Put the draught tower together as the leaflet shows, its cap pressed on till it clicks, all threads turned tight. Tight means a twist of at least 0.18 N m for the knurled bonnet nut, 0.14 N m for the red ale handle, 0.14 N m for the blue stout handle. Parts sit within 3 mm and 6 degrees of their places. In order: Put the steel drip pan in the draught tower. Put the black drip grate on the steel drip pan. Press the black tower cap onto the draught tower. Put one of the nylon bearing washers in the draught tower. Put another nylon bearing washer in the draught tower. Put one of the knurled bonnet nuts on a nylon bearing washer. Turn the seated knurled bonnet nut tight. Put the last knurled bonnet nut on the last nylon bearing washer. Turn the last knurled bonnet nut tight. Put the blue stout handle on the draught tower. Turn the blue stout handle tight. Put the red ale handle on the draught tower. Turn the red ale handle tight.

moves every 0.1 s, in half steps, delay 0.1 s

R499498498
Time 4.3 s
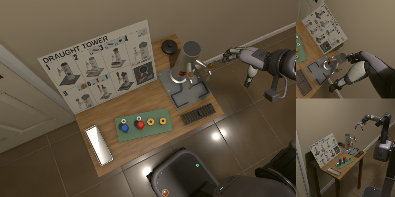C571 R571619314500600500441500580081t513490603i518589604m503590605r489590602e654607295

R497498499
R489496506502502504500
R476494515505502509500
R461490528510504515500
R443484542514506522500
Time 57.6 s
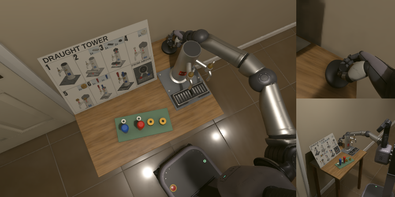C571 R542705394467594491473500596017t513524604i521554606m506553605r492534551e615651322

Rr500500498
hold
hold
R501486497r500501498
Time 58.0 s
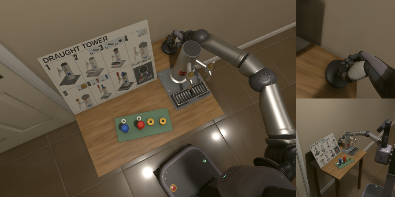C571 R542705394467594491473500596017t513524604i520554606m506553605r492534549e615651322

R500474496
R496454497500498500500
R490438499500494500500
R482410496500488500500r500501499
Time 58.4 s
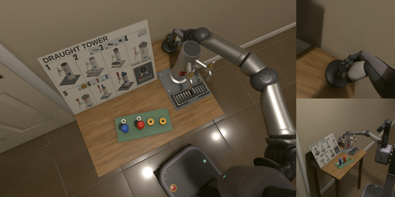C571 R542701394467594490472500596017t513524604i520554606m506553605r492535547e615650322

R476388490502484499500e482476492
R480372479502480499500
R488366470500478500500
R500364462500476500500
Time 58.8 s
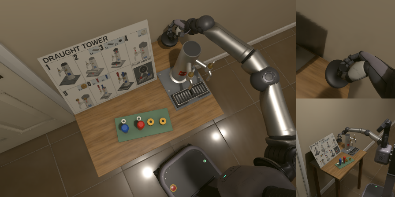C571 R539684393468594488464500593017t513524604i520554606m506553605r492536546e613646320

R508364455500474500500
R515366451500472500500
R520368448500470500500
R523372446500468500500
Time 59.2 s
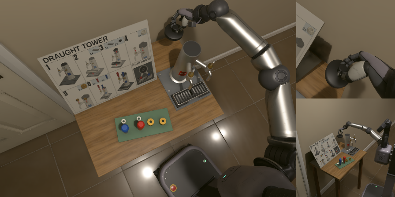C571 R540662386470594483450500587017t513524604i520554606m506553605r492536546e614637318

R525378441500466500500
R529402432500466500500
R532428421500466500500e557476496
R538464411499466498500e586492504
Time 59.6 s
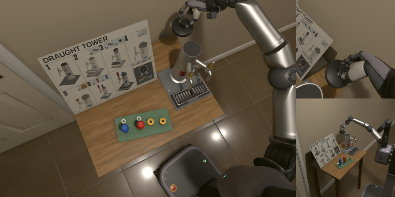C571 R545643376474594478435499576017t513524604i520554606m506553605r492536546e617629316

R540490406499466498500
R535506413500470500500
R526512427500476500500
R519512447498482501500
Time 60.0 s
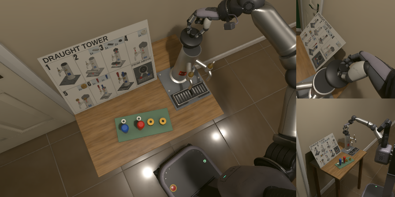C571 R551641362479594474422499563017t513524604i520554606m506553605r492536546e632628316

R511510462497486499500
R506508477
R504504486500494500500
hold
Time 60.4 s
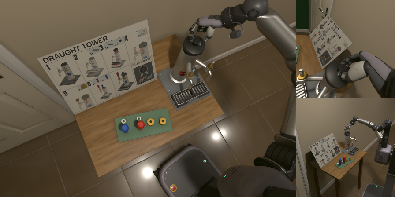C571 R553643356481594472418500557017t513524604i520554606m506553605r492536546e638630316

hold
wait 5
R498500496t502523491i498488495m499490495r500500501
R495504496t503526489i498486495m499488495
R493508495t503528488i498484494m499487494
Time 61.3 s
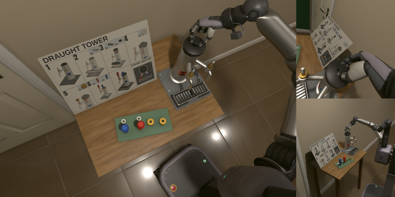C571 R554643355481594472417500556017t513524604i520553605m505553605r492536546e639630316

R493510495
R495510496
R498512496
R499512498
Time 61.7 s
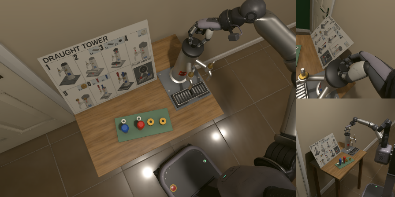C571 R553645355481594472417500556015t512525604i521553605m505553605r492536547e639630316

R499514498
R499512498
R498512496
R499512498
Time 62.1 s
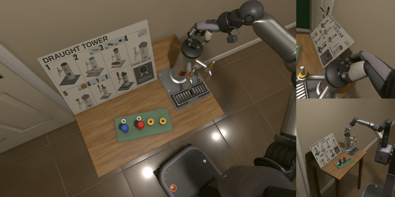C571 R553647355481594472417500556015t512525604i521553605m505553605r492536547e640631316

R498512496t505526489
R499516498
R499520498
R499524498
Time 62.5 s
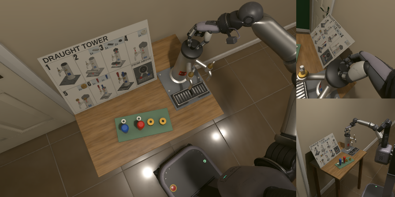C571 R553648355480594472417499556015t512525604i521553605m505553605r492536547e640632317

hold
hold
hold
R496504497t503526488m500487494
R496490497
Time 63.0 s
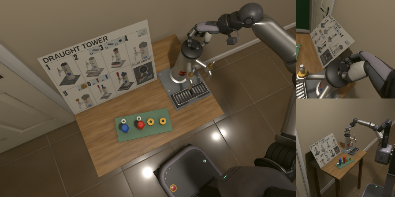C571 R553649355479594473417498556015t513526604i522553605m505553604r492536547e641632317

R496488497
hold
hold
hold
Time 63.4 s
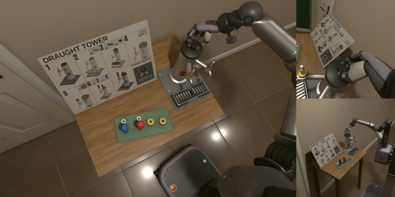C571 R553648355481594472417500556015t512525604i521553605m505552605r492536547e640631316

R498490496t503521492i497488496m500490496
Rt501507498i499496499m500497499
Rt500499500i500501500m500501500
Rt500498500i500502500m500502500
R500492496t500498500i500504500m500503500
Rt501497500i500504500m500504500
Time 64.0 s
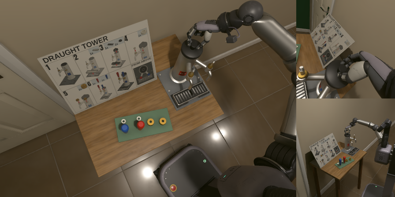C571 R552648355481594472417500556020t512522604i521554606m505554605r492536547e640631316

R501494497t501494500i500507500m500507500r500499504
R499490498t501495500i499505500
R499478498t500497500m500504500r500499505
R498470496r500499504
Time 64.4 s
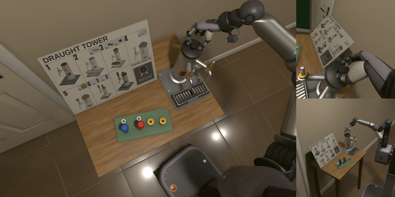C571 R553646355481594472417500556031t512517604i521561606m505561605r492535550e639631316

R498472496r500499504
hold
hold
hold
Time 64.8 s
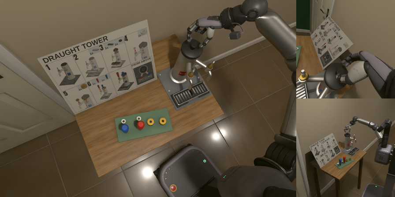C571 R552643355481594472417500556033t512516604i520562606m505562605r492534555e638629316

hold
R492502489502496499500
R478504476504492498500e488504504
R455512454507484496500
R433522434509476495500
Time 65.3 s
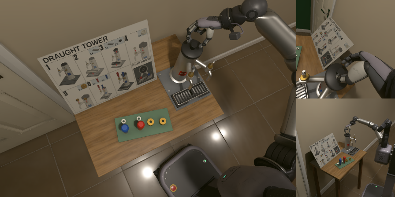C571 R551643354482594472416500554033t512516604i520562606m505562605r492534555e637629316

R419538417511468494500
R413554406512464493500i499499500
R415570405514462492500i499500500e456512508
R420582407515462494500
